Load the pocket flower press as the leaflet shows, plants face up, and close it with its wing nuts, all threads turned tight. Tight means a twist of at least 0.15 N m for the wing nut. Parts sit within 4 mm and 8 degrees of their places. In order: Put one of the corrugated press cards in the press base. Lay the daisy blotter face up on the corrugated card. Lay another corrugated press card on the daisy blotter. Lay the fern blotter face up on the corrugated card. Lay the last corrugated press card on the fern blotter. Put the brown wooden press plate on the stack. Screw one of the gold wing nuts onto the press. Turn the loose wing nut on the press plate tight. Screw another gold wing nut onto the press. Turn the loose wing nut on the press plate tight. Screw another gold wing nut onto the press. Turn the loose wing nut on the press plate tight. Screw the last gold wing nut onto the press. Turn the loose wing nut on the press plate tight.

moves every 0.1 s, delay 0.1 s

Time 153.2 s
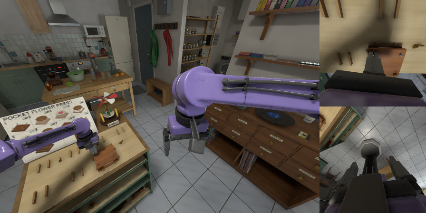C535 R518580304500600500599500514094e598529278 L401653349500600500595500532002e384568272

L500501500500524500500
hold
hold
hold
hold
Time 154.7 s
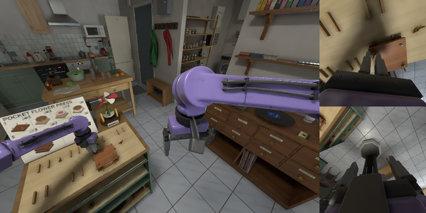C535 R518581304500600500599500514094e598529278 L398648348500600499598500521017e383568270

L471486496500446500500
L468489496500441500500
L467492496500439501500
L467497496500439501500e498494495
L467502496500439501500e498498497
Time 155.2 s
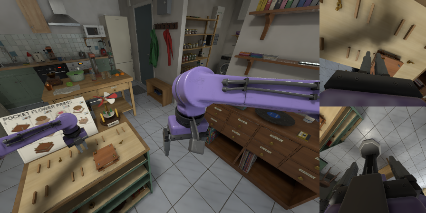C535 R518581304500600500599500514094e598529278 L386644347500600500553500585017e382563267

L467507496500439500500
L467510496500439500500
L467512496500439500500
L467513496500439501503
L467513496500439501500e502504503
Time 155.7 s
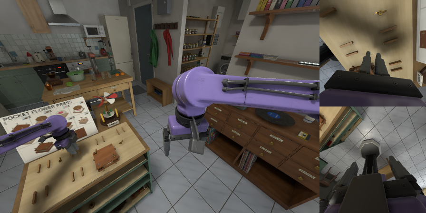C535 R518581304500600500599500514094e598529278 L372648345500600499471501596019e382563268

L467513496500439501500e502507505
L467513496500440501500e502509506
L467513496500440500500
L468513496500439500500
L468513496500439500500
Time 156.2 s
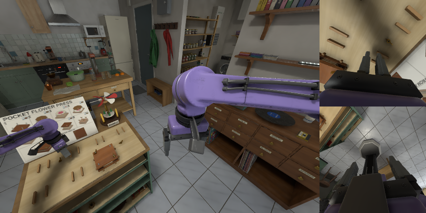C535 R518581304500600500599500514094e598529278 L359653344500600499409501541020e383567270

L468512496500441501500
L470512496500444501500
L475510497500454501500
L481507498500465501500
L488504499500477500500
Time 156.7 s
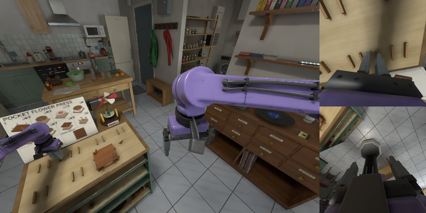C535 R518581304500600500599500514094e598529278 L348658342500600499405500469020e385572274

L493503499500486500500
hold
hold
hold
hold
L500505501500498500500
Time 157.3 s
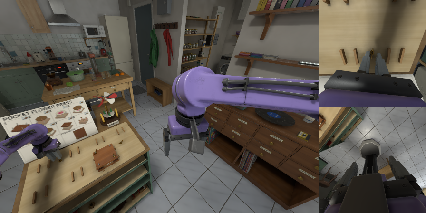C535 R518581304500600500599500514094e598529278 L346659342500600499409500458020e386574275

L500510501500496500500
L500514501500496500500
L500515500
L500512500
L500508500
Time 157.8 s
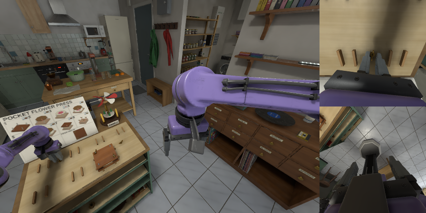C535 R518581304500600500599500514094e598529278 L346663342500600499411500454020e387577276

hold
hold
hold
L500500500500500500481
hold
hold
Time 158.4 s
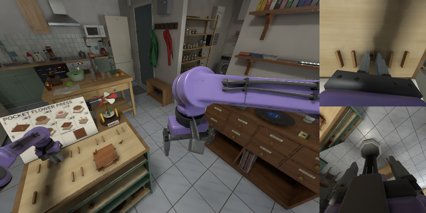C535 R518581304500600500599500514094e598529278 L346664342500600499411500454002e387579276

hold
hold
hold
L510493498500497500500
L522487497500493500500
L539478494500488500500e492451483
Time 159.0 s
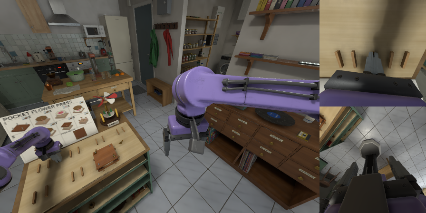C535 R518581304500600500599500514094e598529278 L346664342500600499411500454002e387578276

L554472491500484500500e495444481
L564470488500482500500
L570471487500480500500
L573476487500479500500
L574480487499478500500
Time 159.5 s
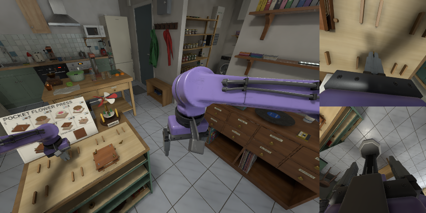C535 R518581304500600500599500514094e598529278 L370653339499600500425500434002e387552269

L575484487499478499500e528460500
L574485487499478499500e532463501
L572487487500478499500e534467502
L567488488500480500500e536470504
L555491490499483500500
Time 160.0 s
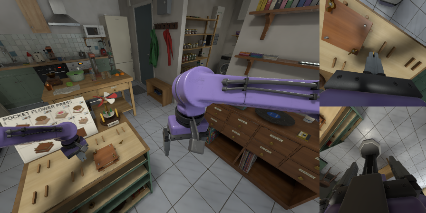C535 R518580304500600500599500514094e598529278 L399646334500600500448500415002e400537269

L541493493499488500500
L526496496500492499500
L515498497
L507499499500498499500
L503499499
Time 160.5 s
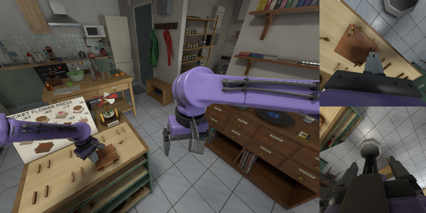C535 R518581304500600500599500514094e598529278 L413644331500600500461500408002e407532270

hold
hold
hold
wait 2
L501504500
L501509500
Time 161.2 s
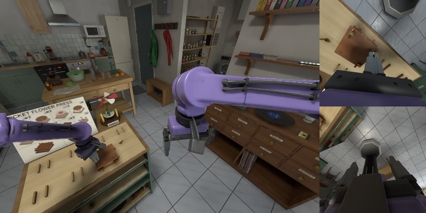C535 R518581304500600500599500514094e598529278 L414644331500600499461499408002e407532270

L501514500
L500516500
L500516500
L500513500
L500510500
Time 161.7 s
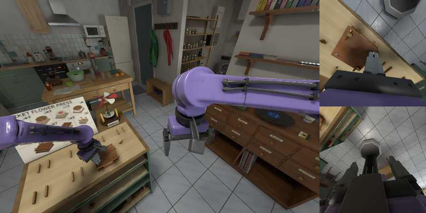C535 R518581304500600500599500514094e598529278 L414650331500600499461499408002e408535273

L500507500
hold
hold
L500501500
hold
hold
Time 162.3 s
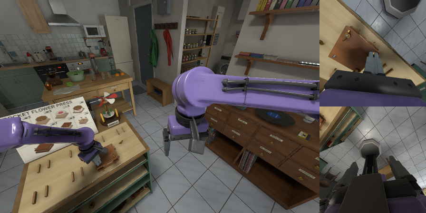C535 R518581304500600500599500514094e598529278 L414652331500600499461499408002e408536274

hold
L500501500
L500502500500504500500
L500502500500524500500e487506497
L500501500501548500500
L500501500501567500500
L500501500501576500500e467518489
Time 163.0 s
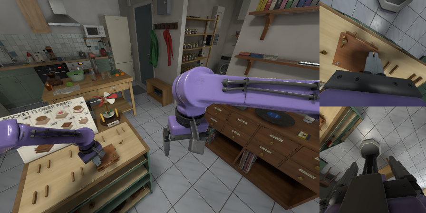C535 R518581304500600500599500514094e598529278 L414653331500600499428500431002e403539273

L500501500500579500500
L500501500500579500500
L500501500500579499500e471524489
L500501500501579499500
L501501500500580499500
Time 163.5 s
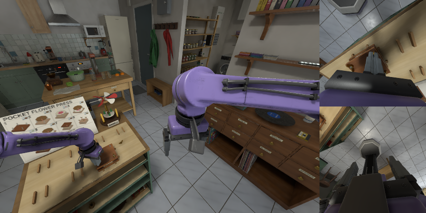C535 R518580304500600500599500514094e598529278 L414652331500600499406500533002e391547269

L501501500500580499500e477525491
L501501500500580499500
L501501500501579499500
L500501500500579499500e484522492
L500501500500579499500
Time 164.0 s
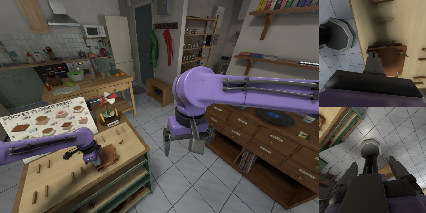C535 R518581304500600500599500514094e598529278 L414653331499600499488500599002e383556266

L501501500500580499500
L501501500500580499500e489519494
L501501500500580499500
L501501500500579499500
L501501500499579499500e493517496
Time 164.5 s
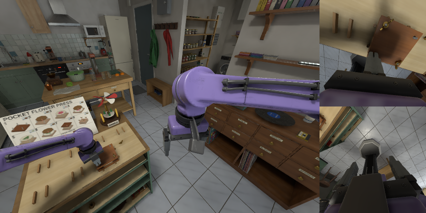C535 R518581304500600500599500514094e598529278 L414653332499600500584501555002e379563264

L500501500499579499500
L500501500499579499500
L500501500499577499500
L500501500499563500500
L500501500499545500500e498508499
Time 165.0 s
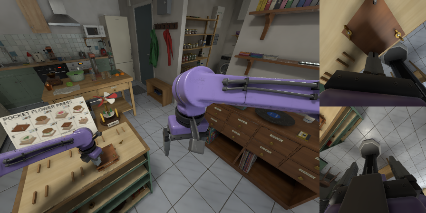C535 R518580304500600500599500514094e598529278 L414653332500600500588500453002e377568262

L500501500500525500500
L500501500500512500500
hold
hold
hold
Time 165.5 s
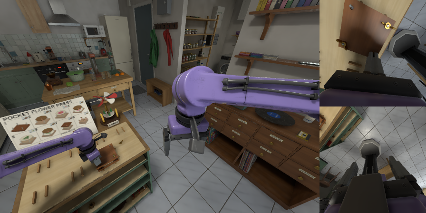C535 R518580304500600500599500514094e598529278 L414653332500600500576500435002e376569262

hold
L500499500499497500540
L500497500499493500500
L500496500500480500500
L500497500500465500500
L500499499500446501500e502492501
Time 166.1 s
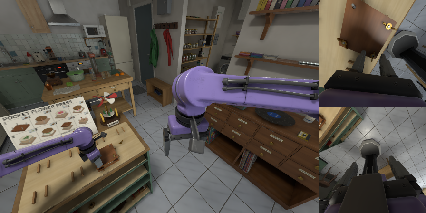C535 R518580304500600500599500514094e598529278 L414652331500600500583499444042e377568262

L500499500500433501500
L500500500500425500500
L500500500500421500500e505487503
L500500500500420500500
L500500500500420500500
